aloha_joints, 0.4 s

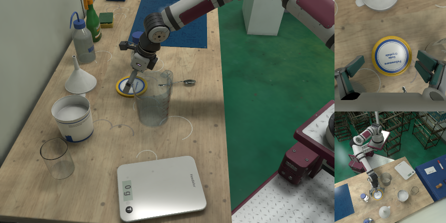R joints -84 -67 -128 79 -70 39 -150, 496 -658 937, 22 -34 -92, -82 -57 1, 120. Torso joints 488. Camera 949 74 1631, -46 -54 -71, -76 64 0
[-1.460, -1.175, -2.242, 1.386, -1.228, 0.684, -2.610, 1.00, 0.488]

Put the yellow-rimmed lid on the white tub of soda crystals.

[-1.464, -1.186, -2.257, 1.385, -1.247, 0.670, -2.598, 1.00, 0.488]
